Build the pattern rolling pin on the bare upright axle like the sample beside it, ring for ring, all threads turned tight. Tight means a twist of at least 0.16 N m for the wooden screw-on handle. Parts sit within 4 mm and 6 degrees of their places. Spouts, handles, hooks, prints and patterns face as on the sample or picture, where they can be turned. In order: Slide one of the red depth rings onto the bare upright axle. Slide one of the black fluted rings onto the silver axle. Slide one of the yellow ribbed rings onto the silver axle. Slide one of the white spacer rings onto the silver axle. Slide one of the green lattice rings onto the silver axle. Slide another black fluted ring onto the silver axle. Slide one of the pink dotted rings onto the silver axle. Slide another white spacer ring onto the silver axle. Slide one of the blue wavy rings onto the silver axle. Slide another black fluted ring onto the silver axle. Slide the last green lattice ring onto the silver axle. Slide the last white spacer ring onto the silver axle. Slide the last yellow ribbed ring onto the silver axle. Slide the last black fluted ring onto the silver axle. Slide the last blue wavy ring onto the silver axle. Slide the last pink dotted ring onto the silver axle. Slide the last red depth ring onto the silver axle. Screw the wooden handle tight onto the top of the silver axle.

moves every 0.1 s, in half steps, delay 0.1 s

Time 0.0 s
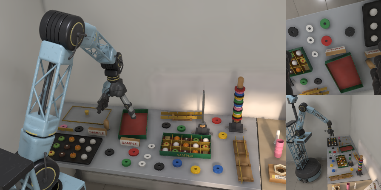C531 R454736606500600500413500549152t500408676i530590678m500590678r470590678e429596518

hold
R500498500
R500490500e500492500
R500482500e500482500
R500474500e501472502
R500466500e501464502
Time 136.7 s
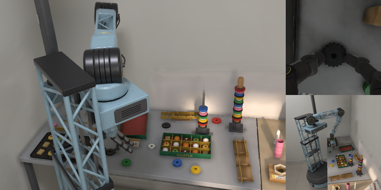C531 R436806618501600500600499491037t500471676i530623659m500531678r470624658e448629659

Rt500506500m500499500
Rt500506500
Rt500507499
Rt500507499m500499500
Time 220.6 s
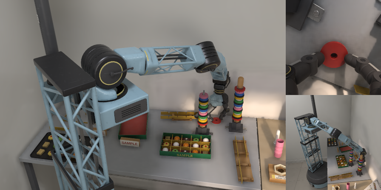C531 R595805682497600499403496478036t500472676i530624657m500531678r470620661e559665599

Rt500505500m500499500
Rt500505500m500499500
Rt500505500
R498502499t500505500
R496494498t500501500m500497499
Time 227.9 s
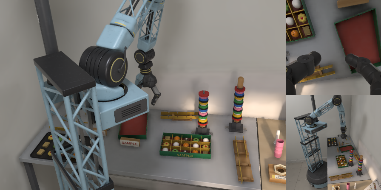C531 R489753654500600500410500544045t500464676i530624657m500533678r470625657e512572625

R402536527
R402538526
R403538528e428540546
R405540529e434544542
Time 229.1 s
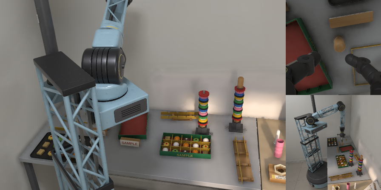C531 R429781672501600500410501544045t500464676i530624657m500533678r470625657e467602653

R489510504e489510504
Re497504501
Re498498499
hold
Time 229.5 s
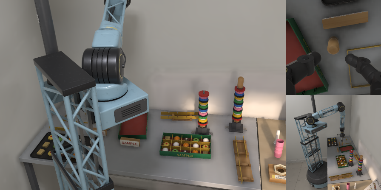C531 R427783673501600500410500544045t500464676i530624657m500533678r470625657e464605655

R501500498t500502500m500498500
R500510500t500503499i500500501m500496499
R500522500t500507498i500496503m500490497r500497502
R499540502t500501500i500500501m500498500r500500499
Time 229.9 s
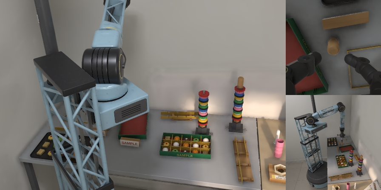C531 R427784673500600500410500544041t500466676i530625657m500531678r470625657e463606655

R500554504499500502500m500502501r500501499
R500556504
R502548501t500501500m500499500
R499534497t500505500m500495500
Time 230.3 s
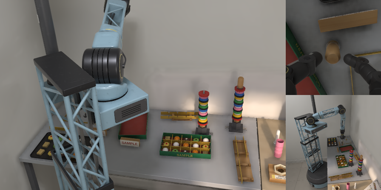C531 R427795674500600499410500544040t500467676i530624657m500530678r470625656e462616657

R500520500
Rm500495500
R500502500t500504500m500495500
Rt500504500m500495500
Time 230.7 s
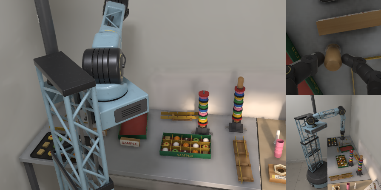C531 R427799674500600500410500544030t500472676i530624657m500525678r470625657e460620658

Rt500500501m500499500
Rt500505499i500498502m500492497r500497503
Rt500510496i500493506m500483493r500493506
Rt500514494m500478491r500493506
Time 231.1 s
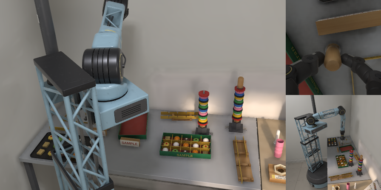C531 R427799674500600500410500544027t500473676i530624658m500523678r470624658e460620658

Rt500514495i500492506r500492506
R500496500t500514495i500492506m500479492r500492506
R501490498i500492506r500492506
R503480499i500492505r500492505
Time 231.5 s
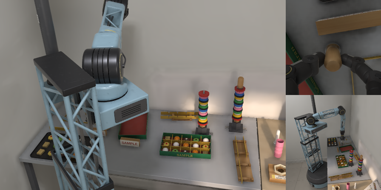C531 R427799674500600500410500544025t500474675i530614666m500522677r470614666e460620658

R512466497i500492505r500492505
R520458496500498500500i500492505r500492505
R519462498500496500500i500492505r500492505
R515476496i500493504r500493504
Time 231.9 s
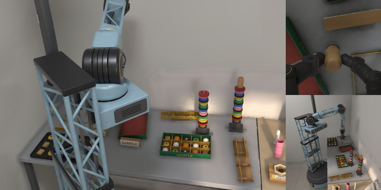C531 R429792673500600500410500543025t500474675i530604672m500522677r470605672e462614657

R509488500
hold
Ri500498501r500498500
hold
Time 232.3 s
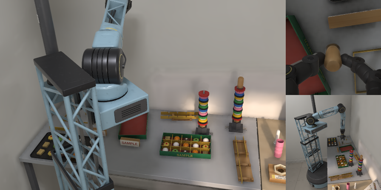C531 R431790673500600500409500542025t500474675i530599675m500522677r470598675e464611656

R503498499i500498501r500498501
R508490497500498500500r500497501
R517480497500494500500
R536464494500492500500
R554448492500488500500
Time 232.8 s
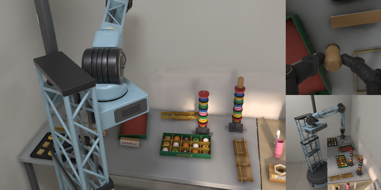C531 R433788673500600500409500541025t500474675i530597676m500522677r470595676e466609655

R569440488500484500500
R580436488500480500500
R585438486500478500500
R588440485498476499500
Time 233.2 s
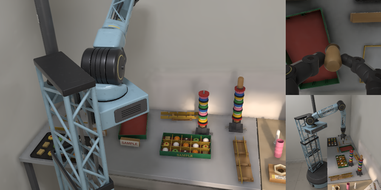C531 R447775671500600500404500529025t500474675i530597676m500522677r470594676e479597650

R590442486498474499500
R590444486500472500500e603460444
R591446484500472500500
R593448485498472499500
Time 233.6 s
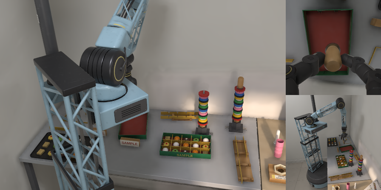C531 R466762668500600500400500510025t500474675i530597676m500522677r470594676e500586639

R593450485498472499500
R594452486500470500500
R594452486500470500500
R594452486500470500500
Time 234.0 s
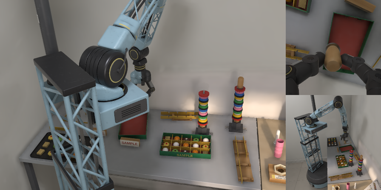C531 R484753665500600500400500491025t500474675i530597676m500522677r470594676e519578624

R594454486500470500500
R596454487498470499500
R597456485498470499500e570492415
R597458485500470500500
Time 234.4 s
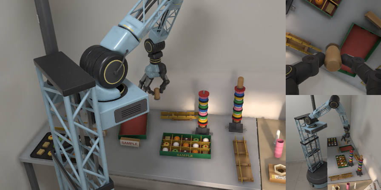C531 R507741662500600500406500465025t500474675i530597676m500522677r470594676e535574606

R597458485500472500500
R595458484500474500500
R596460487500476500500
R599462486500476500500
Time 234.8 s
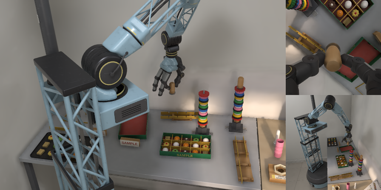C531 R528731659500600500416500446025t500474675i530597676m500522677r470594676e548572588

R599464486500478500500
R597466485501480498500
R590472486501484498500e529512445
R578478489500488500500
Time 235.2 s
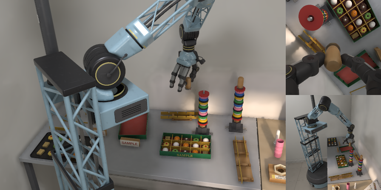C531 R550723656500600500426500432025t500474675i530597676m500522677r470594676e555573573

R557488491500492500500
R535494496
R514498498
hold
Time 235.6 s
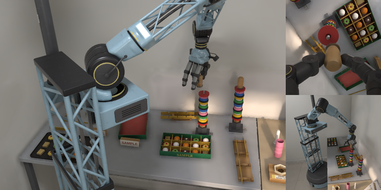C531 R563720654499600500431499428025t500474675i530597676m500522677r470594676e560576566

hold
R508506497
R517512497
R521520497
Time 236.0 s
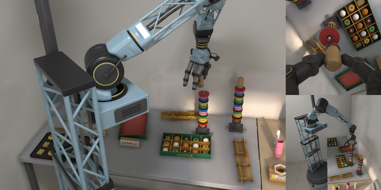C531 R564721654500600500431500428025t500474675i530597676m500522677r470594676e560576566

R521522497
R512522497
R505518498
R500516500
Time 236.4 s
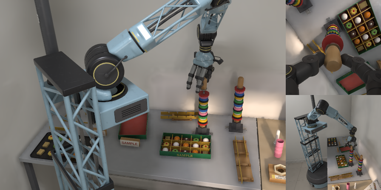C531 R568725653499600500431499428025t500474675i530597676m500522677r470594676e562580566

R500516500
R500516500
R500512500
R500506500
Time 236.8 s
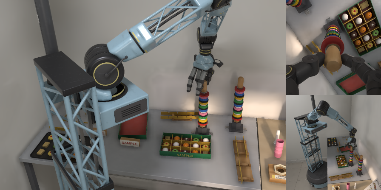C531 R568729653500600500431500428025t500474675i530597676m500522677r470594676e563582567

hold
hold
R500506500500534500500
R500506500500568500500
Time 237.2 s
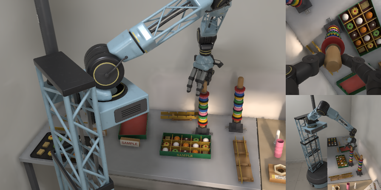C531 R569729653500600500429500430025t500474675i530597676m500522677r470594676e563582567

R500506500500584500500e479478528
R500504500500590500500
R500504500500594500500
R500504500500596500500e472478533
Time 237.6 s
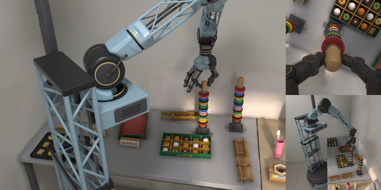C531 R569729653500600500401500486025t500474675i530597676m500522677r470594676e558577573

R500504500500596500500
R501504498500598500500
R500504500500600500500
R500504500500600500500
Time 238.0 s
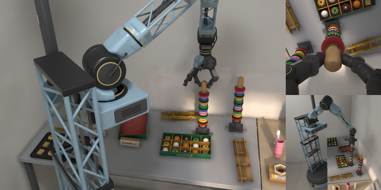C531 R569729653500600500417500556025t500474675i530597676m500522677r470594676e552572580

R503504499500600500500
R503504499500602500500
R501504498500604500500
R499504497498606499500e464488541
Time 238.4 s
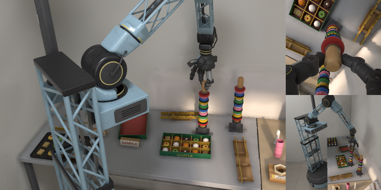C531 R569730653500600501479499598025t500474675i530597676m500522677r470594676e544568588

R501504498500608500500
R501504498500610500500
R499504497500610500500
R498504499500610500500
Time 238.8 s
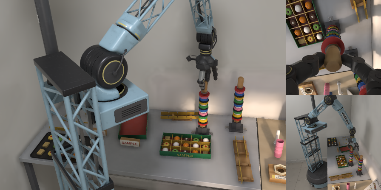C531 R569730653500600500556500583025t500474675i530597676m500522677r470594676e536565597

R499504497500610500500
R501502498500610500500
R499502497500610500500
R498504499500610500500
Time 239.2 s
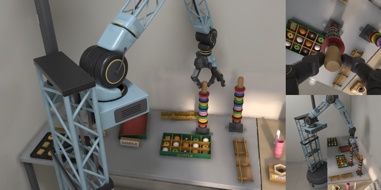C531 R569730653500600500599500514025t500474675i530597676m500522677r470594676e527564605

R498502499500610500500
R498502499500612500500
R498502499500612500500
R498502499500610500500
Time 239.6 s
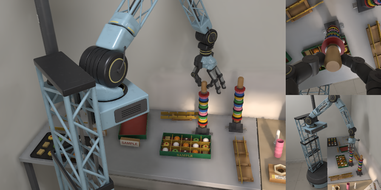C531 R569730653500600500577500436025t500474675i530597676m500522677r470594676e518564614

R498502499500608500500
R497502501500606500500
R497502501500606500500
R499502502500604500500
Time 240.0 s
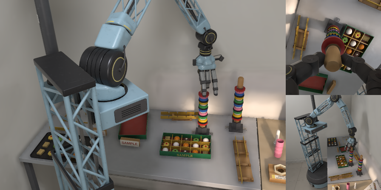C531 R568730653500600500506500400025t500474675i530597676m500522677r470594676e508567622

R500502500500600500500
R500502500501594498500
R499502502500588500500
R499502502500566500500t500507498m500489497
